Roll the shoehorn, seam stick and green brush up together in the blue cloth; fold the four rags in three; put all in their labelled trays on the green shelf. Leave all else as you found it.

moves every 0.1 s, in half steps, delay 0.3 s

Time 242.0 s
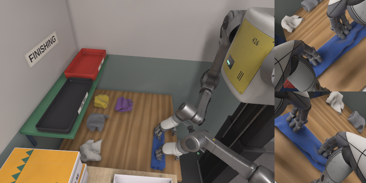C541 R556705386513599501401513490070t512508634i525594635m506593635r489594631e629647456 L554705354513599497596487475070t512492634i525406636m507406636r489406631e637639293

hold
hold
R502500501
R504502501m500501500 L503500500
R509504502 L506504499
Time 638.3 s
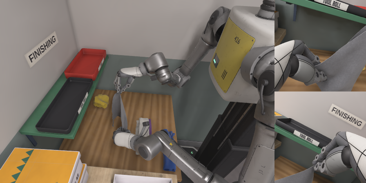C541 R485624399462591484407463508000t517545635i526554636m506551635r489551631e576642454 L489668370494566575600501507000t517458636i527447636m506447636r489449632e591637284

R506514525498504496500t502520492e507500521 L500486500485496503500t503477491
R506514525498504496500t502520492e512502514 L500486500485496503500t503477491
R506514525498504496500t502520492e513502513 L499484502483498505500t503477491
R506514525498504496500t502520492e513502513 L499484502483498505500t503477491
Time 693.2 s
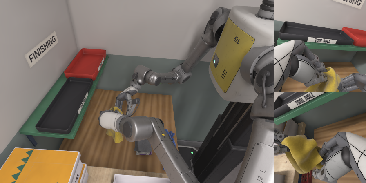C541 R491648381506552415412543519020t515532635i525568635m506568635r489569632e582642464 L480632367502567574600500498000t517460636i524445636m507444637r489449632e560609261

R499496502 Lt503477492
R493488499 Lt503477492
R490484497 Lt503477492
R487484494 Lt503477492
R488490496 Lt503477492
Lt503477492
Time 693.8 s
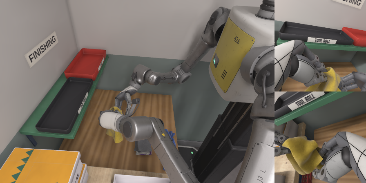C541 R490647380506552415412543519020t515532635i525568635m506568635r489569632e581642464 L480632367502567574600500498000t517460636i524445636m507444637r489449632e560609261

R502496501 Lt503477492
Rt500502500i500499500m500499500r500498500 Lt503477492
Rt501506500i500495500m500496500r500495500 Lt503477492
Rt501506500m500495500r500494500 Lt503477492
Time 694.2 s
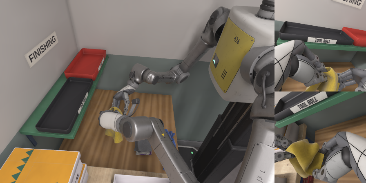C541 R488646379506552415412543519020t516532635i525568635m506568635r489569632e578641463 L480632367502567574600500498000t517460636i524445636m507444637r489449632e560609261

Rt501506500i500495500m500495500r500494500 Lt503477492
Rt501505500i500495500m500495500r500494500 Lt503477492
Rt501505500i500495500m500495500r500494500 Lt503477492
Rt501505500i500494500m500495500r500494500 Lt503477492
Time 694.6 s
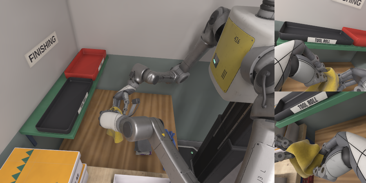C541 R488646380506552415412543519010t516538635i525564635m506564635r489564632e578641463 L480632367502567574600500498000t517460636i524445636m507444637r489449632e560609261

Rt501505500i500494500m500495500r500494500 Lt503477492
Rt501505500i500494499m500495500r500494499 Lt503477492
Rt501507499i499493498m500495500 Lt503477492
Rt501506499i499495499m500499500 Lt503477492
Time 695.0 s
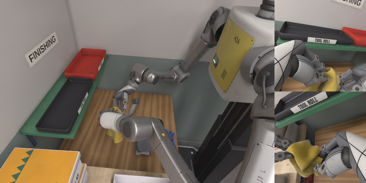C541 R488646379506552415412543519000t517543635i525558636m506558635r489556632e578641463 L480632367502567574600500498000t517460636i524445636m507444637r489449632e560609261

Rt501512496i497491497m500498498r500499500 Lt503477492
Rt502519493i496487495m500496497 Lt503477492
Rt503523492i496487495m500495498 Lt503477492
Rt503523491 Lt503477492
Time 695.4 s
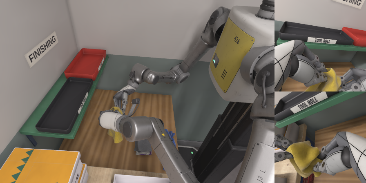C541 R488646379506552415412543519000t517544636i526557637m506554636r489552631e578641463 L480632367502567574600500498000t517460636i524445636m507444637r489449632e560609261

Rt503522491 Lt503477492
Rt503522492i497487495 Lt503477492
Rt503522492 Lt503477492
Rt503522492m499497498 Lt503477492
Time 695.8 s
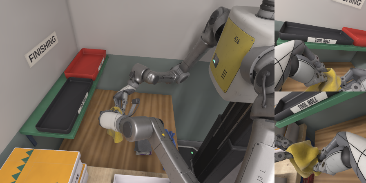C541 R488646380506552415412543519000t517544636i525555636m507552635r489551631e578641463 L480632367502567574600500498000t517460636i524445636m507444637r489449632e560609261

Rt503522492 Lt503477492
Rt503522492 Lt503477492
Rt503522492 Lt503477492
Rt503522492 Lt503477492
Rt503522492 Lt503477492
Rt503522492 Lt503477492
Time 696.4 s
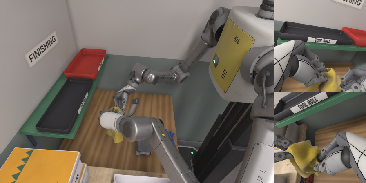C541 R488646380506552415412543519000t517544636i525555636m506551634r489551631e578641463 L480632367502567574600500498000t517460636i524445636m507444637r489449632e560609261

Rt503522492 Lt503477492
Rt503522492 Lt503477492
Rt503522492 Lt503477492
Rt503522492 Lt503477492
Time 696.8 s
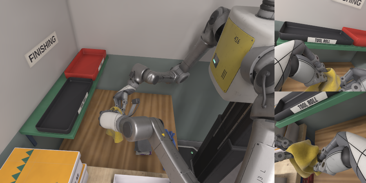C541 R488646380506552415412543519000t517544636i525555636m506551634r489551631e578641463 L480632367502567574600500498000t517460636i524445636m507444637r489449632e560609261

Rt503522492 Lt503477492
Rt503522492 Lt503477492
Rt503522492 Lt503477492
Rt503522492 Lt503477492
Rt503522492 Lt503477492
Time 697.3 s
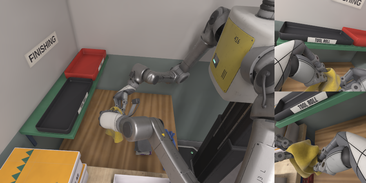C541 R488646379506552415412543519000t517544636i525555636m506551634r489551631e578641463 L480632367502567574600500498000t517460636i524445636m507444637r489449632e560609261

Rt503522492 Lt503477492
Rt503522492 Lt503477492
Rt503522492 Lt503477492
Rt503522492 Lt503477492
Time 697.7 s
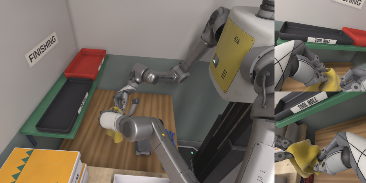C541 R488646379506552415412543519000t517544636i525555636m506551634r489551631e578641463 L480632367502567574600500498000t517460636i524445636m507444637r489449632e560609261

Rt503522492 Lt503477492
Rt503522492 Lt503477492
Rt503522492 Lt503477492
Rt503522492 Lt503477492
